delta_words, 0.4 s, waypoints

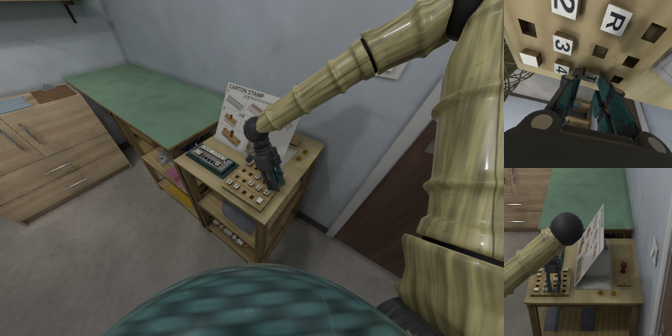R 93 518 423, 34 91 -25, 60 0 80, 29. Head -5 46. Camera 566, 0 71 70, 100 0 0

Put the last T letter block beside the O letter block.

R right 0 close 15
